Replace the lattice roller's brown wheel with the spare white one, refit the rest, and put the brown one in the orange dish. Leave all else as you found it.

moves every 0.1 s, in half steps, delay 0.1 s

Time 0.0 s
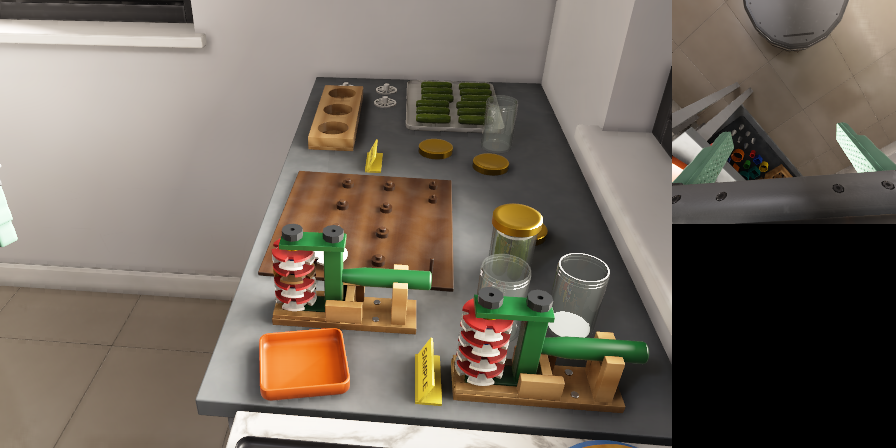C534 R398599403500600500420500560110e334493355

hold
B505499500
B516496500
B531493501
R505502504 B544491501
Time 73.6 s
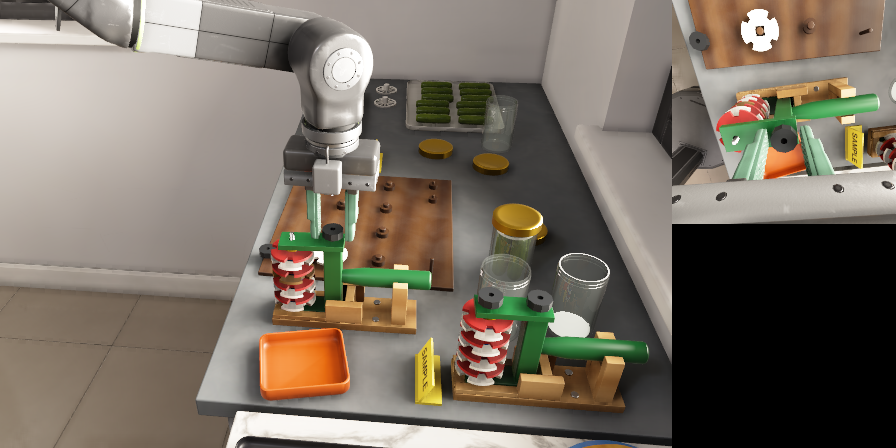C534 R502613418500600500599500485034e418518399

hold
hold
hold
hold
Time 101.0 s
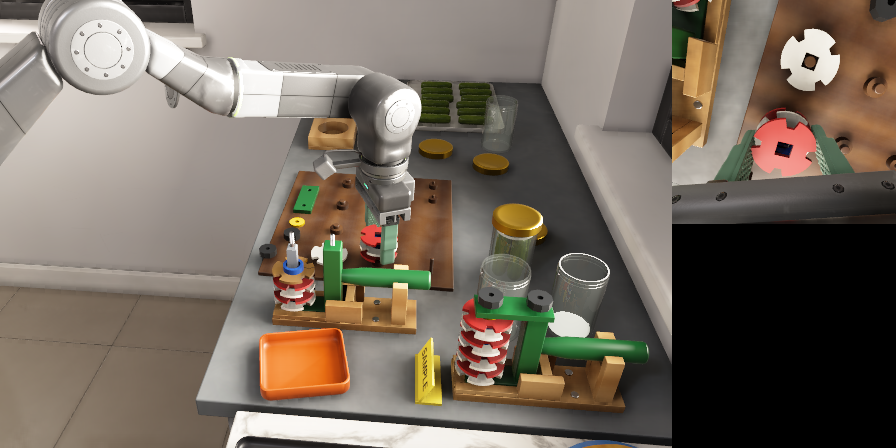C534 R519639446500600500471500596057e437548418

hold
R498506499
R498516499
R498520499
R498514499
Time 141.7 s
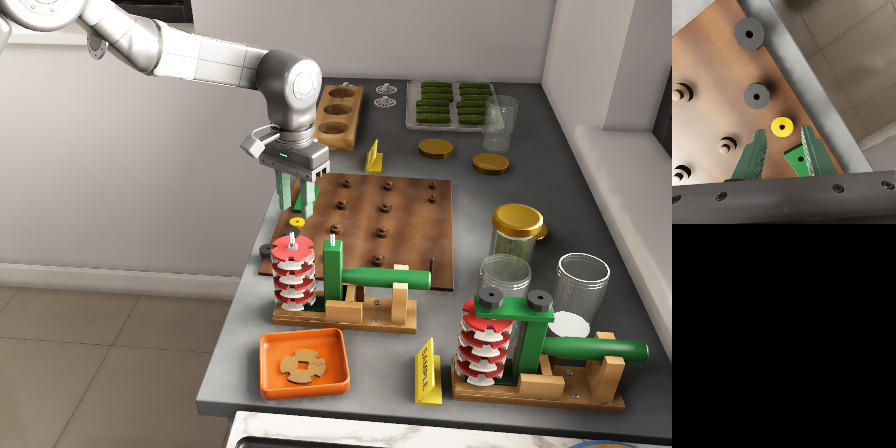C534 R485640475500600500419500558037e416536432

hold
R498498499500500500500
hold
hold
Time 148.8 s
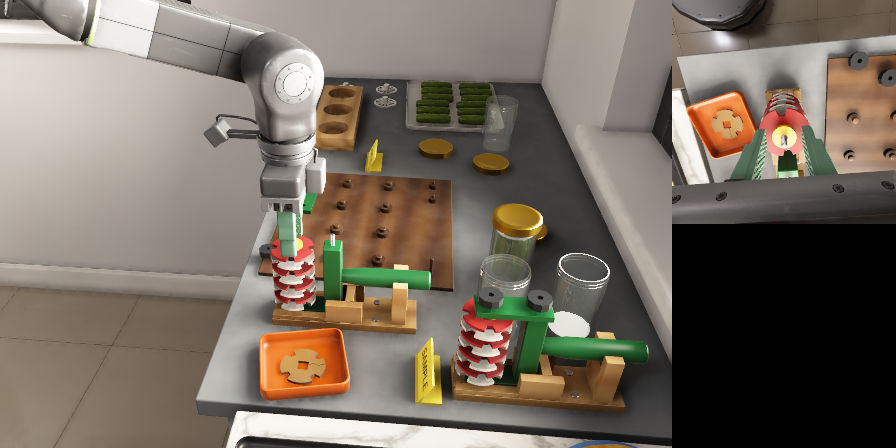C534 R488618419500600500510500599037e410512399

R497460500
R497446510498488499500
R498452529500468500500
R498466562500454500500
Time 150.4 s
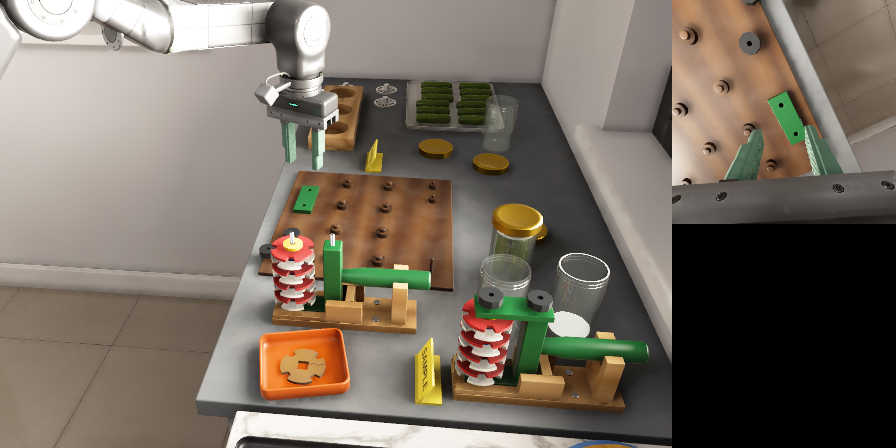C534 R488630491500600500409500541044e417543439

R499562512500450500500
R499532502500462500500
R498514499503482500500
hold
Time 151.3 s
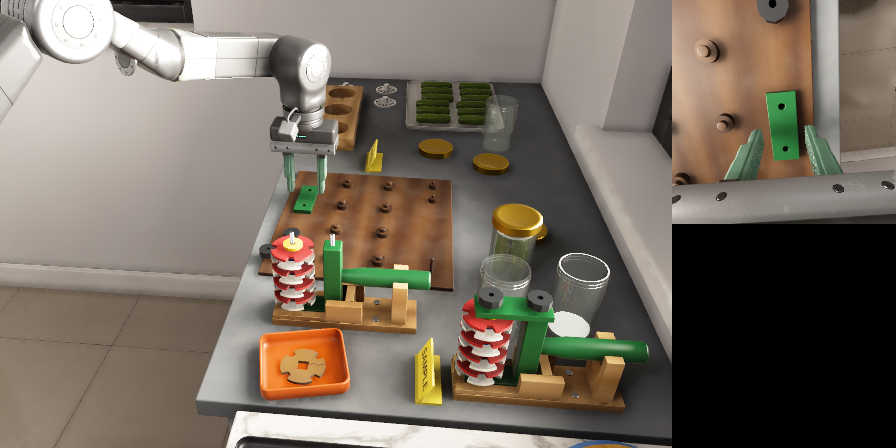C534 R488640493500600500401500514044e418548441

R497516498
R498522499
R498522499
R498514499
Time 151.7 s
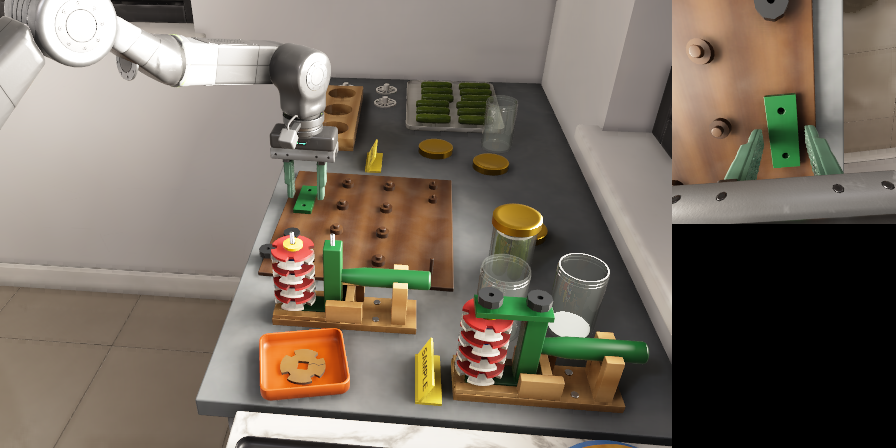C534 R488644493500600500401500514044e419550442

hold
hold
R498498499500500500481
hold
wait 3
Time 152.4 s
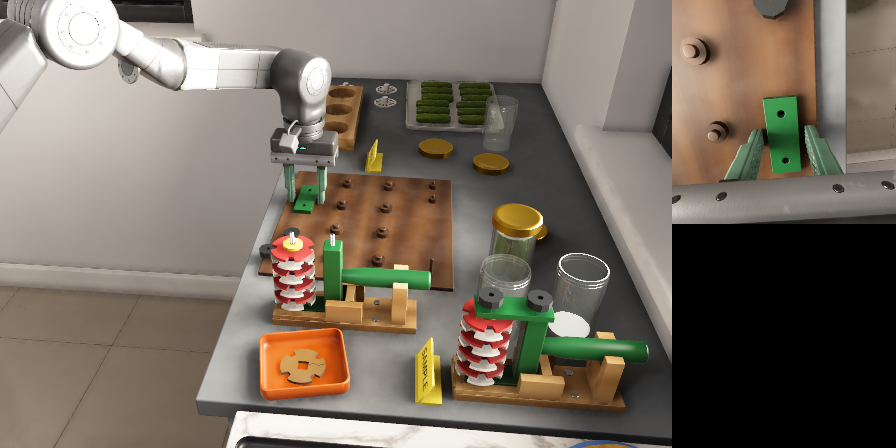C534 R488645493500600500401500514035e419550442

hold
R498494499
R498480499
R498458499501504498490
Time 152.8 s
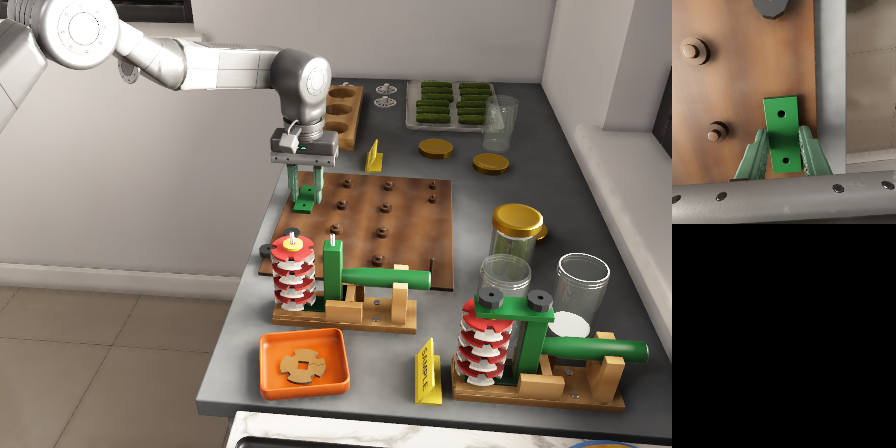C534 R488644493500600500401500514031e419549442

R499426492500522500500
R499402484500540500500
R501390466500548500500
R503392444500550500500
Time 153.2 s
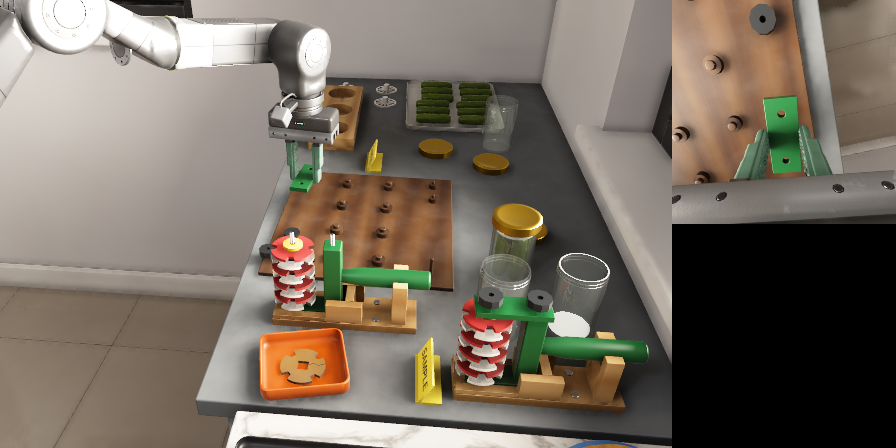C534 R488627490500600501406500534031e416540436

R505406421500550500500
R506422404499550502500
R507442389499550502500
R509458383498550499500
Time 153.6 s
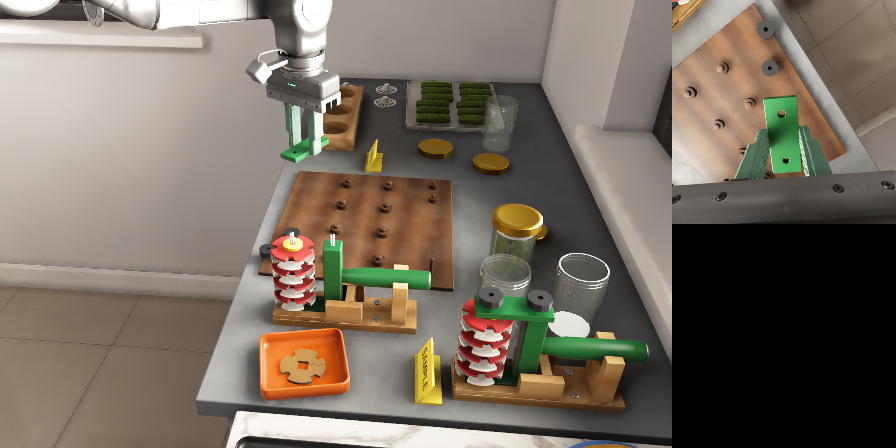C534 R490608472500600501426500567031e413525423

R508472378498550499500
R508480375499550502500
R510490376499550502500
R508498378498548499500
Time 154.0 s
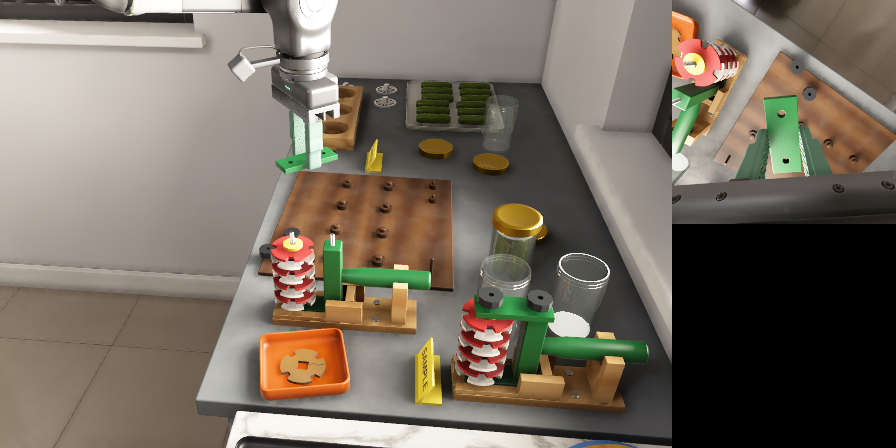C534 R492603445500600500457500590031e411516409

R508508382498548499500
R506514394500550500500
R504520430500550500500
R500520464498546499500
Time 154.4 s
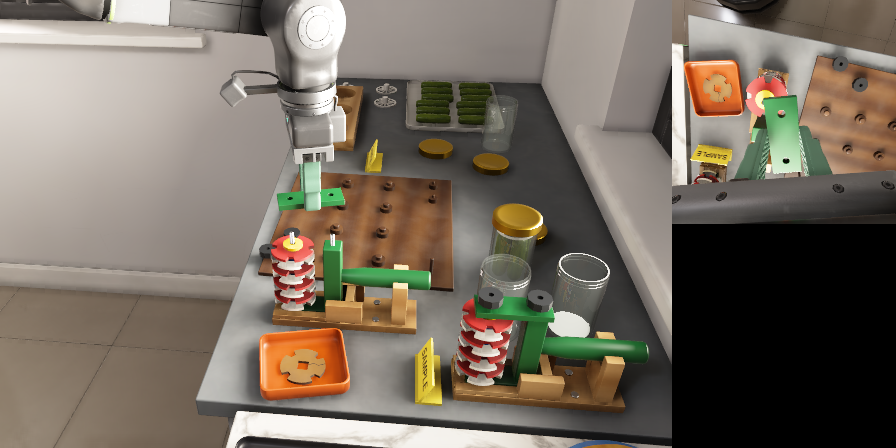C534 R494606421500600501493499600031e411513399

R498514486498528499500
R498506496500510500500
hold
hold
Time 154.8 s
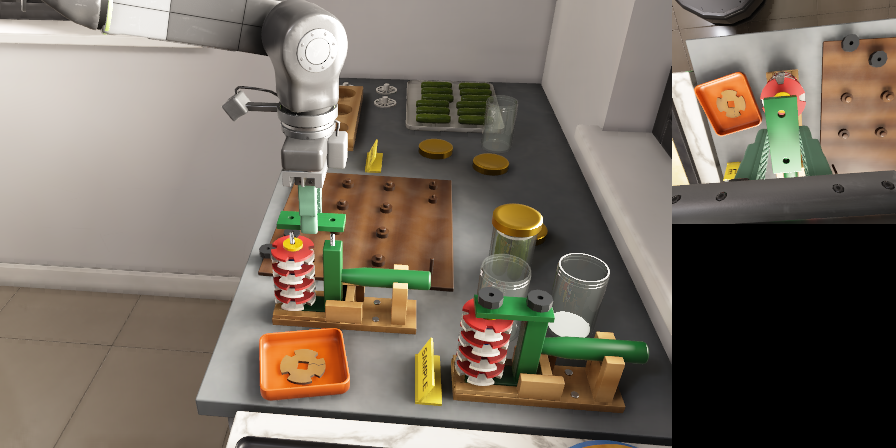C534 R495609418500600500511500599031e412513398

hold
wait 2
R496498502
hold
hold
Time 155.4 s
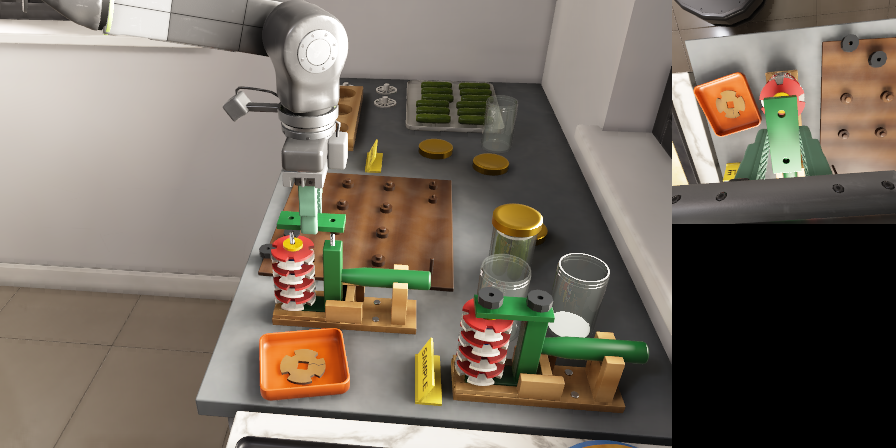C534 R495609419500600500510500599031e412513399

hold
R498508499
R497516498
R496518499
R497512500
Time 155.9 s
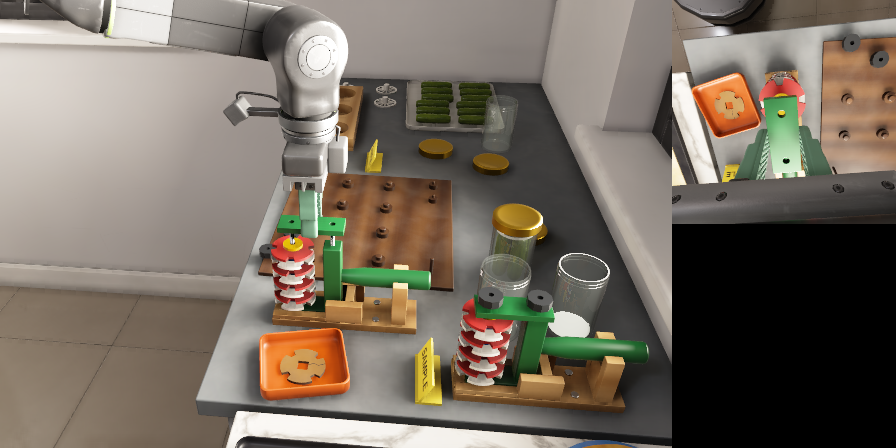C534 R495611418500600500510500599031e413514399

R497506500
hold
hold
hold
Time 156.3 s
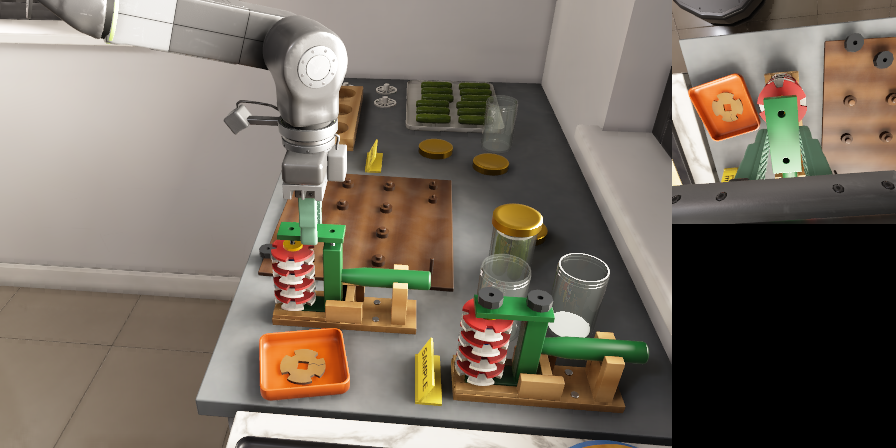C534 R494613418500600500510500599031e413514399

hold
R498502499
R498506499
R497510500
R497510500
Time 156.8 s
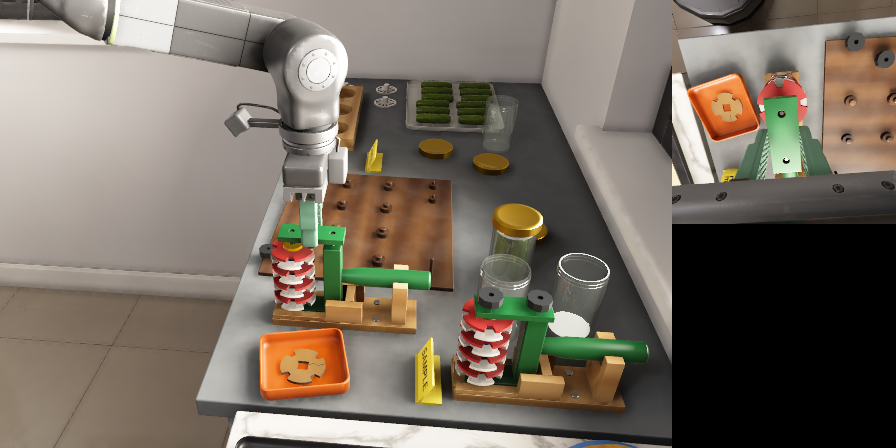C534 R495614418500600500510500599031e414515399

R497510500
R497508500
R497504500
hold
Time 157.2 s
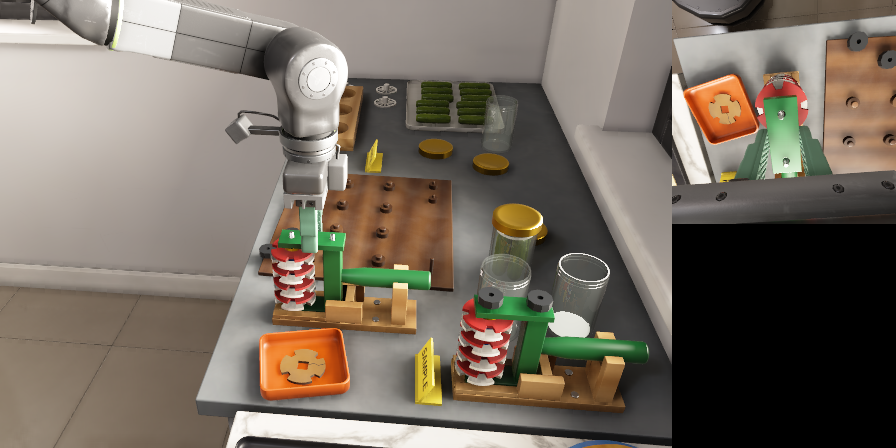C534 R495616419500600500510500599031e414515400

hold
R497498498500500500513
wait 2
R497498500
hold
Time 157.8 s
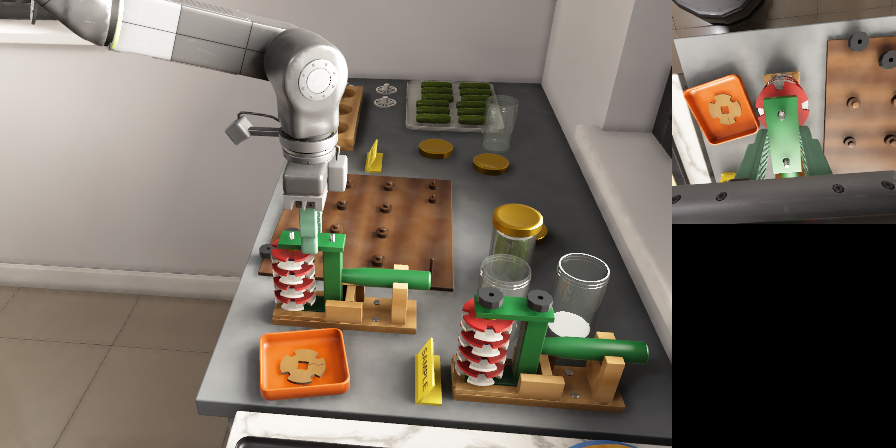C534 R495616418500600500510500599031e414515400

hold
hold
hold
hold
R497482500
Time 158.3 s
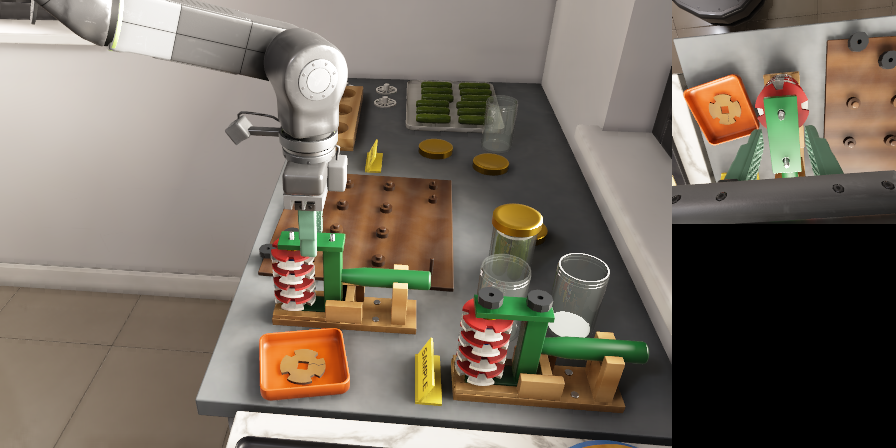C534 R495616418500600500510500599044e414515400

R497460500500498500500
R491450511500478500500
R482454527500456500500
R463468555500444500500
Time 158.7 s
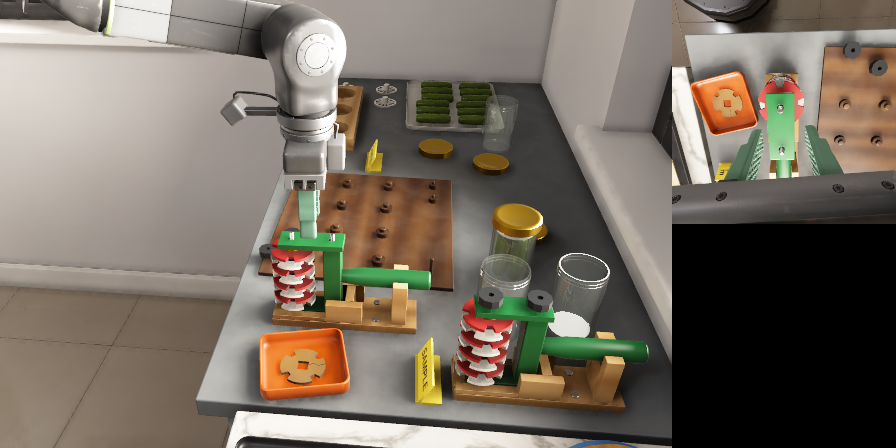C534 R493607421500600500494500600044e410513399

R448486581500440500494
R440512595500440500500
R441536593500440500500
R447566578500440500500
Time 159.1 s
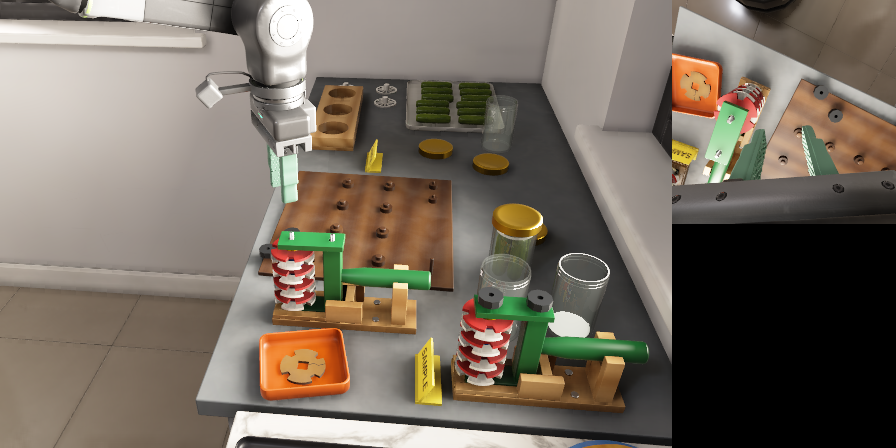C534 R481610440500600499450500587038e404512407

R458590561501442498500
R473602542503442500500
R484604523502440501500
R491582508500440500500
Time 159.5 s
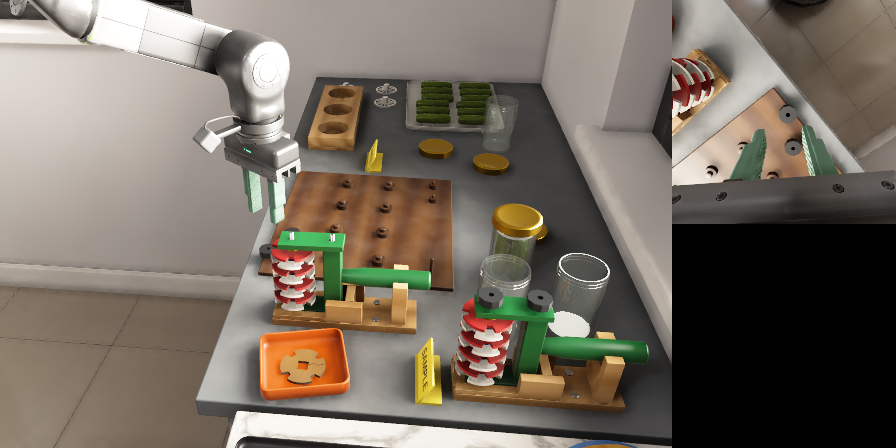C534 R475631451500600500417500556038e408518417

R495550504500442500500
R497522500500462500500
R498508499501486498500
R498502499
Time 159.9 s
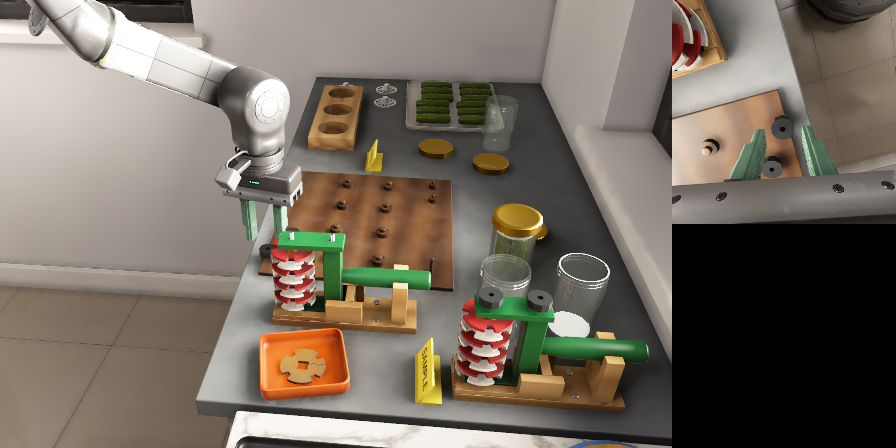C534 R475639451500600500405500530038e410521419

hold
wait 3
R500498497
hold
hold
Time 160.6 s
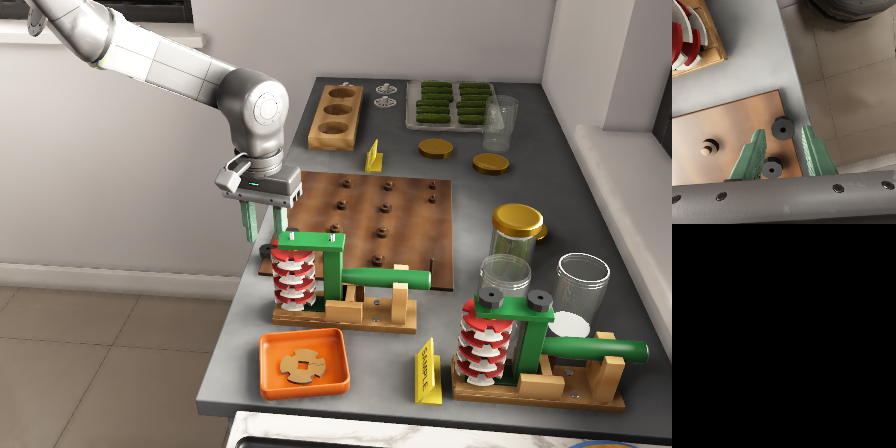C534 R475639451501600500405501531038e410521419

hold
R498508499
R498516499500500503500
R498524499
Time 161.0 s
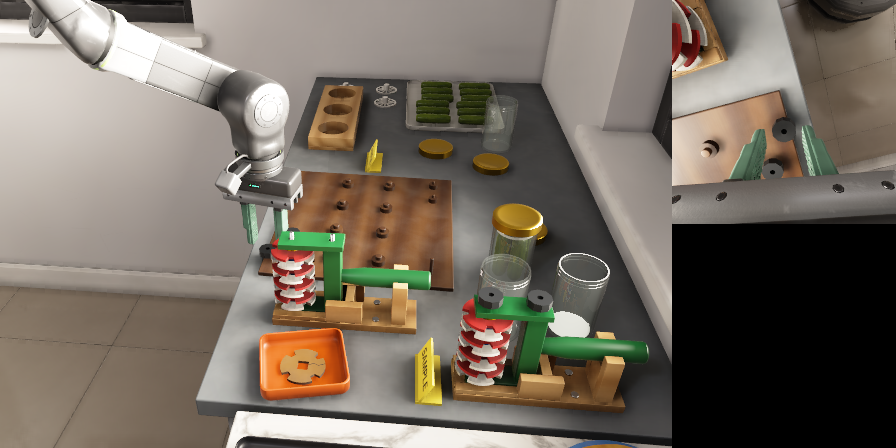C534 R475641451500600500405500531038e411522419

R498526499500500500500
R497516500
R497504500
hold
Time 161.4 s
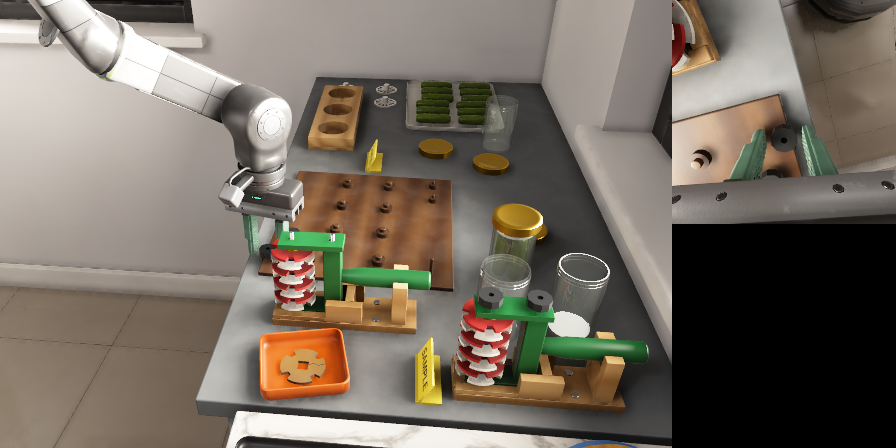C534 R475645451500600500405500531038e413524421

hold
R498500499500500500483
hold
hold
hold
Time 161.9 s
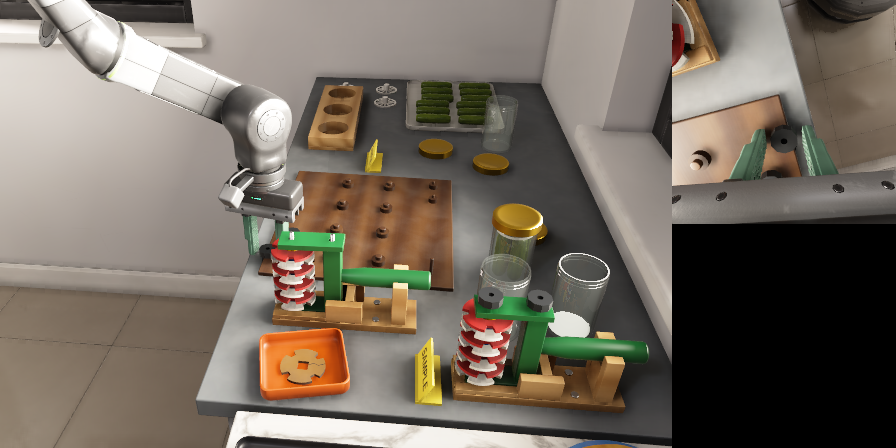C534 R475645451500600500405500531026e413524421

hold
hold
R498494499500500500494
R498478499
R498458499501494498500
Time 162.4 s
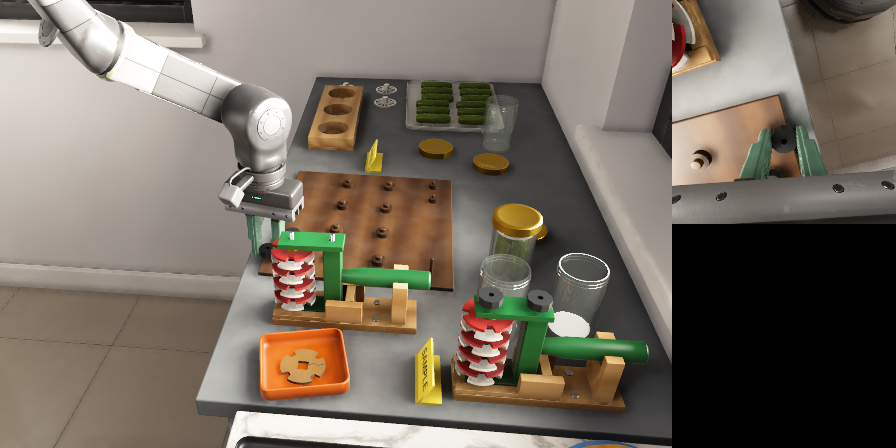C534 R475643451499600500405499531025e412523420

R498426499501462498500
R501396496500426500500
R504378488500412500500
R506374479500410500500
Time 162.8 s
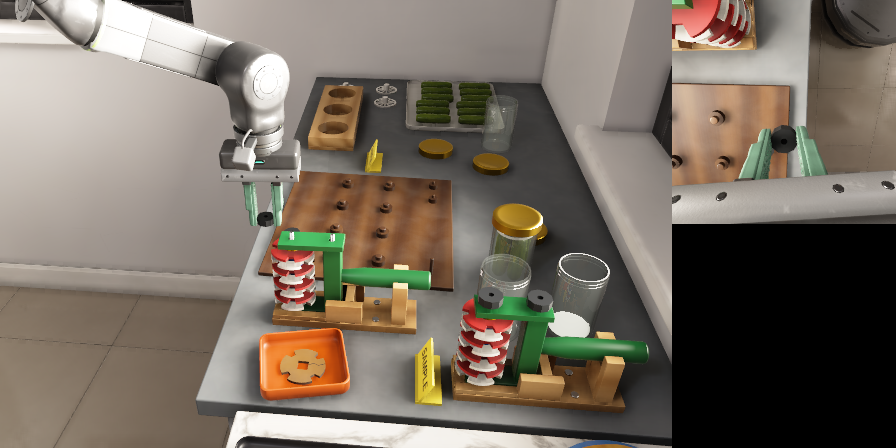C534 R476623450500600500401500486025e405515413

R512376464500408500500
R520384447499408502500
R529410426499408502500
R534440410500408500500
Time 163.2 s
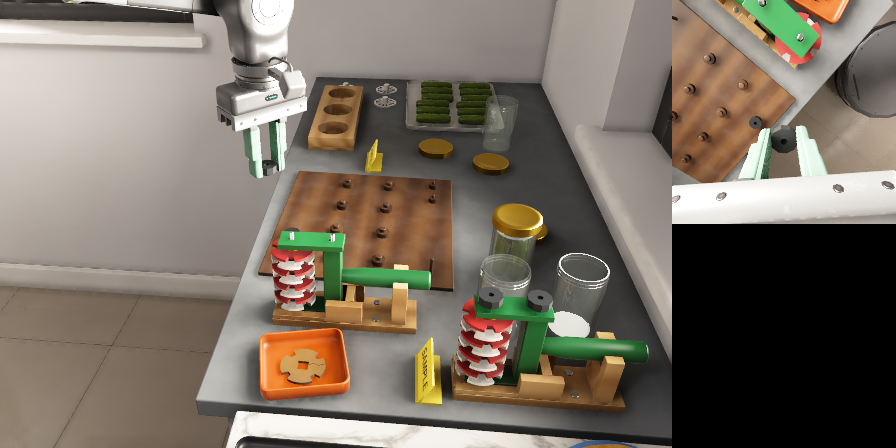C534 R480599438500600500433500426025e400508404

R537474402500408500500
R535502408500408500500
R524520440500408500500
R510524470500416500500
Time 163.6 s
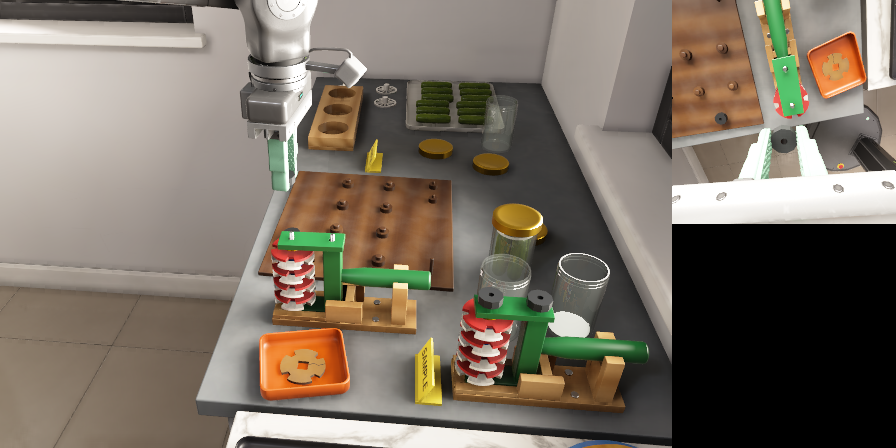C534 R488597420499600500496500400025e404508397

R502518491500448497500
R498508499501480498500
R496500499500496500500
hold
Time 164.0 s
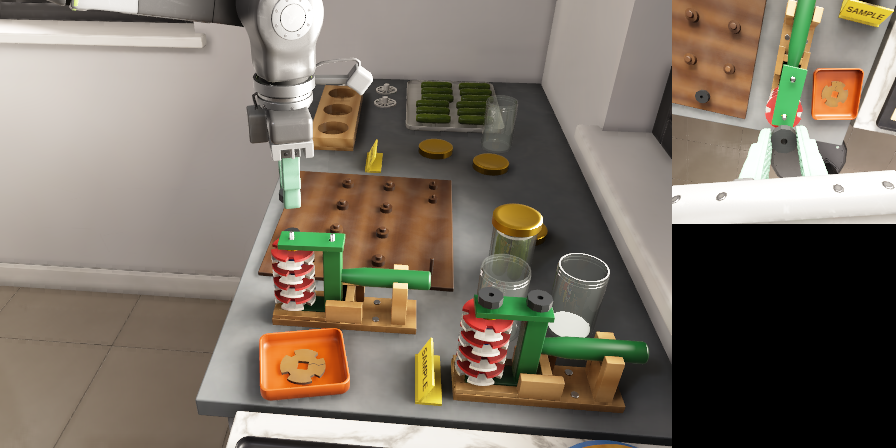C534 R488600419500600500519500402025e405508397

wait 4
R496498499
hold
hold
hold
R497506500
R497520500
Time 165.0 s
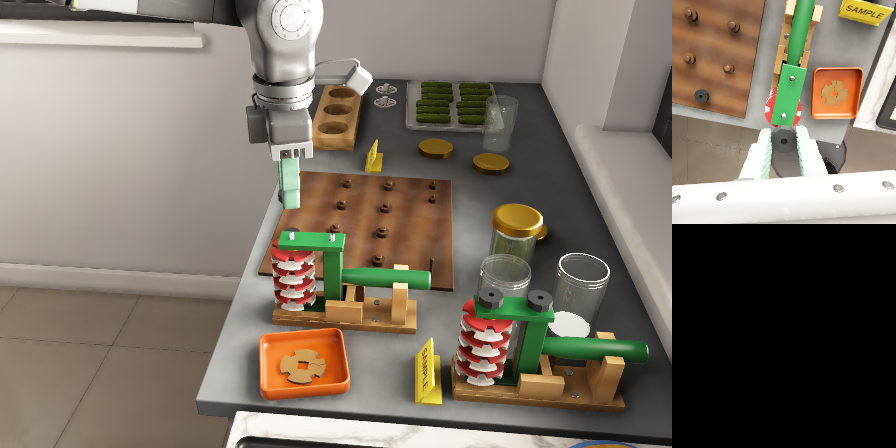C534 R488601419500600500519500402025e405508397

R497540500
R497554500
R497546500
R498526499
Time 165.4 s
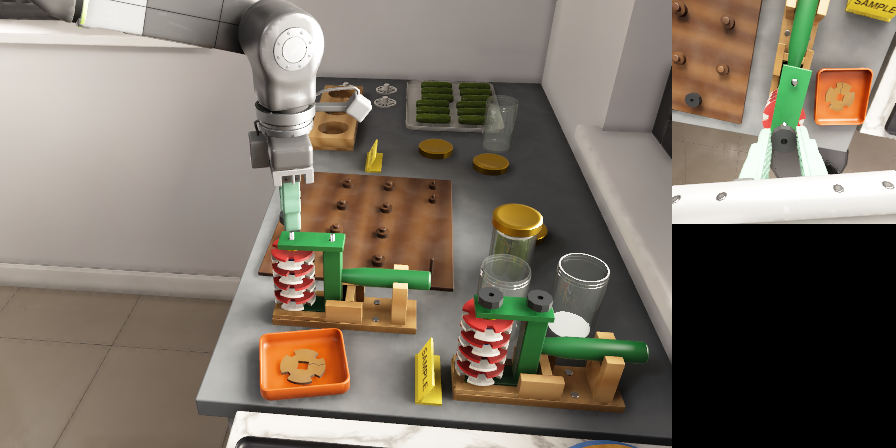C534 R488611419500600500519500402025e408511398

R497516498
R496512499
R497506500
hold
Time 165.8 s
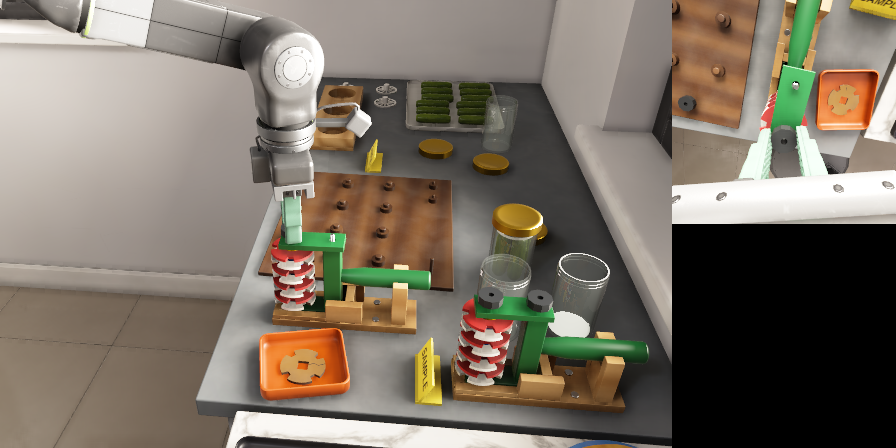C534 R488613419500600500519500402025e409511399

hold
R497500500500546500500
R497500500500592500500
R497500500500608500500
R496500499500610500500
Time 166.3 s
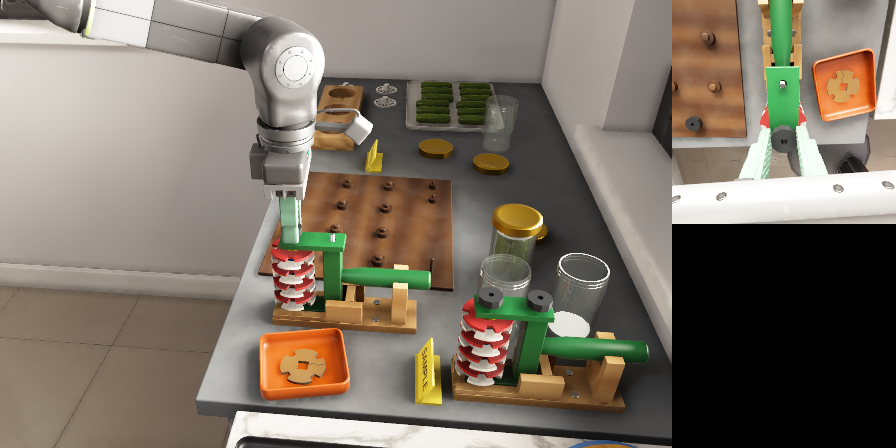C534 R488613419500600500476500403025e409512399

R496500499498610499500
R497500500498610499500
R497500500500610500500
R496500499500612500500
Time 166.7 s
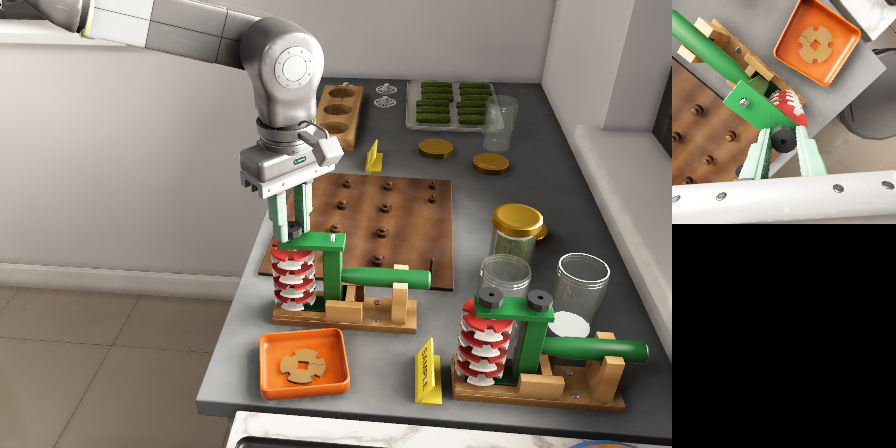C534 R488613419500600500413500451025e409511399

R496500499498612499500
R497500500500610500500
R497500500500610500500
R497500500500610500500
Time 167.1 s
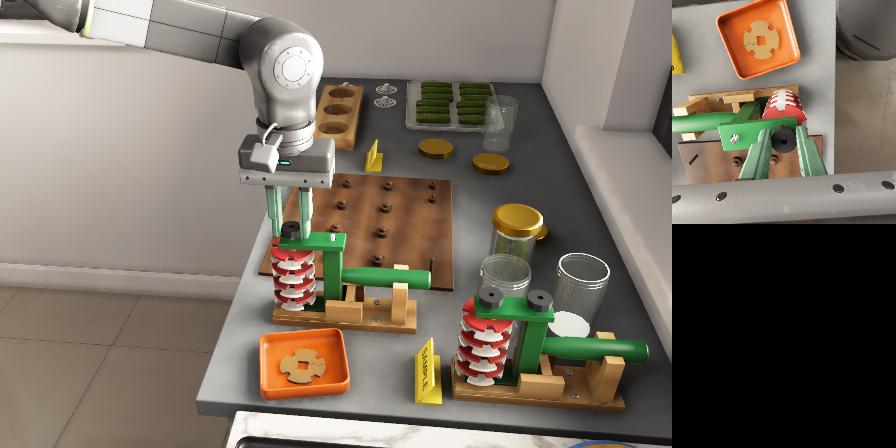C534 R488613419500600500405500531025e409511399

R498500499500610500500
R497500498499610502500
R497500498499610502500
R497500500500610500500
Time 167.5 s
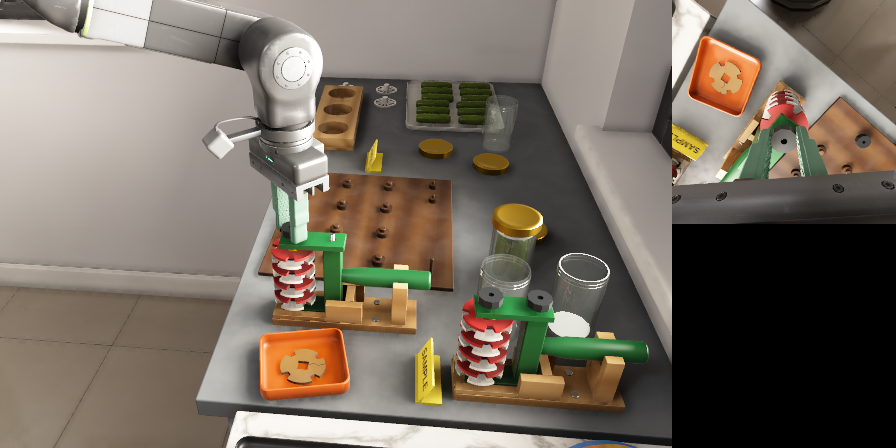C534 R488613419500600500458500591025e409511399

R497500500500610500500
R498500499500608500500
R498500499500608500500
R498500499499610502500
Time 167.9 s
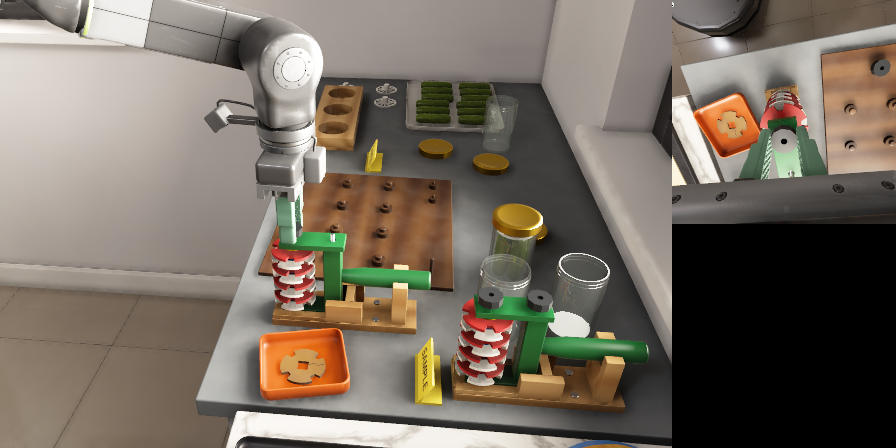C534 R488613419500600500538499592025e409511399

R498500499499610502500
R496500499500608500500
R496500499500608500500
R497500500499610502500
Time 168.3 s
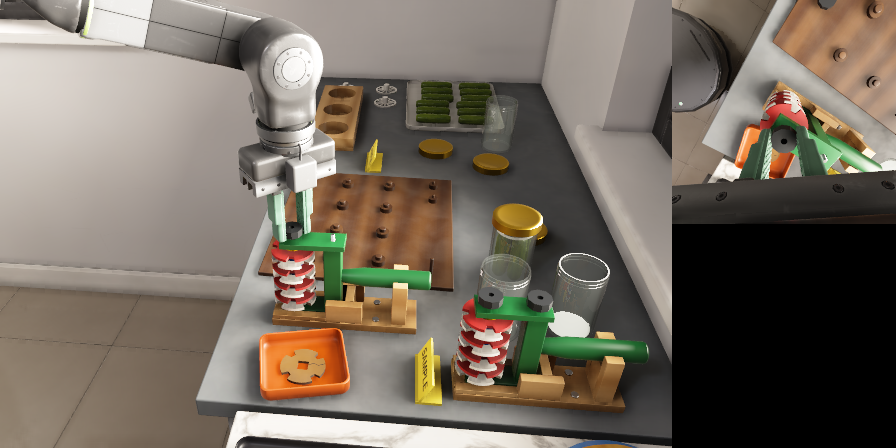C534 R488614419500600501594499535025e408511399

R498500499499610502500
R497500498500610500500
R497500498500608500500
R496500499499602502500
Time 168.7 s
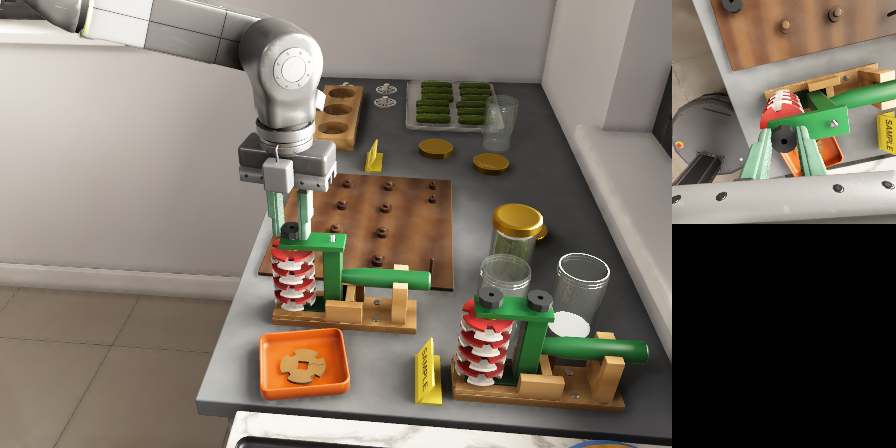C534 R488614419501600500589500455025e408511399

R496500499499564502500
R496500499500522500500
hold
hold
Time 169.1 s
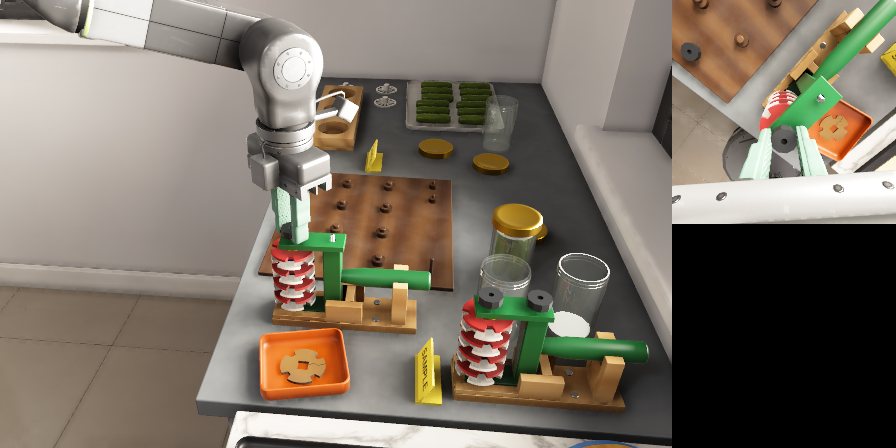C534 R488614419501600500565500424025e408511399

R497500500499500502510
R496500499500500500508
hold
hold
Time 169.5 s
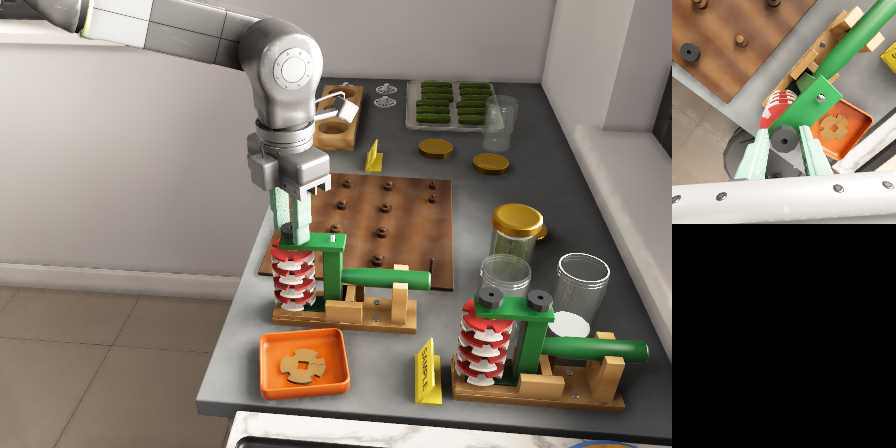C534 R488614419500600500565500424034e408511399

R497498500500492500500
R497496500500454500500
R498496499500414500500
R498498499500396500500
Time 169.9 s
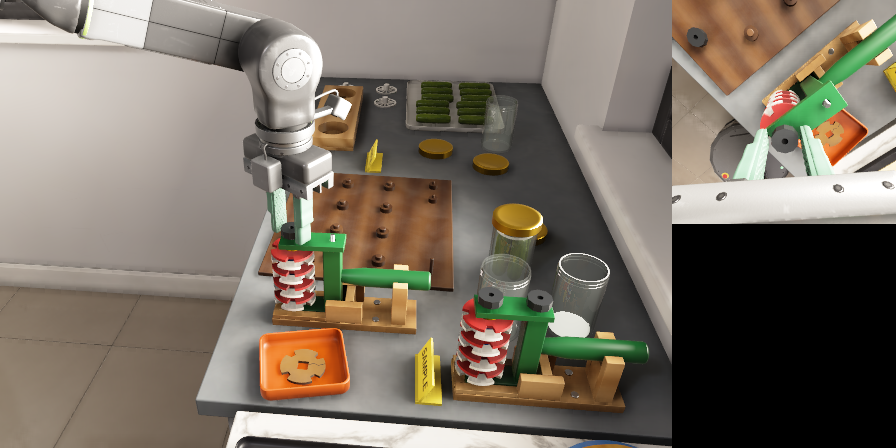C534 R488614419500600500587500450033e408511399

R498498499500394500500
R497498500500394500500
R497498500500392500500
R496498499500392500500
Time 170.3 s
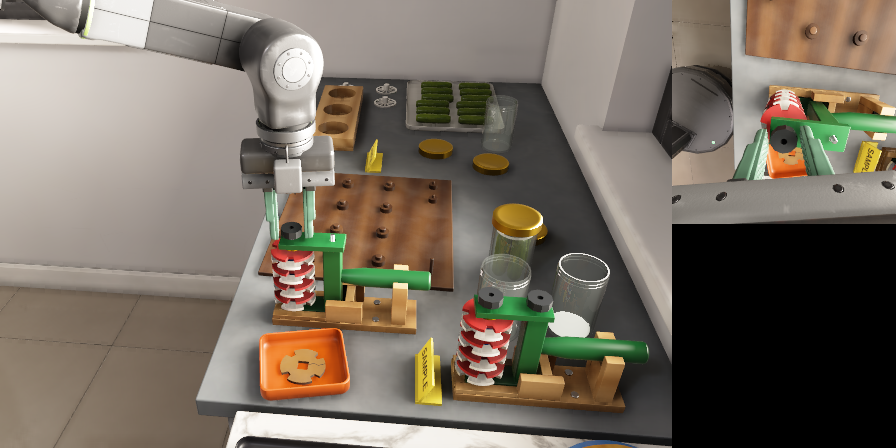C534 R488614419500600500596500528033e409511399

R496498499502394501500
R497498500502394501500
R498498499500392500500
R498498499500392500500
